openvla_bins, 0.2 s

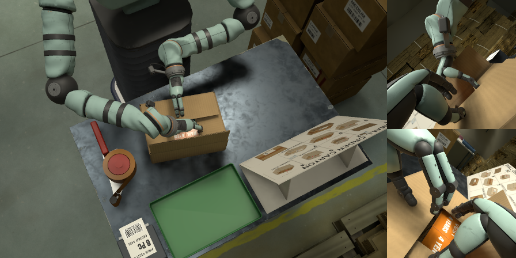R -32 5 1273, -4 28 96, 99 -14 8, 81, tips 13 -7 103, 18 89 104, 3 89 105. L -51 -59 1274, 11 87 48, -16 -46 87, 27, tips 13 -21 104, 17 -61 106, 3 -61 106. Base. Camera 2092, 2 -37 -93

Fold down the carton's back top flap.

128 128 128 128 128 128 254 128 128 128 128 128 128 128 128 128 128 128 129 128 128 128 121 128 129 128 128 128 128 128 128 128 128 128 128
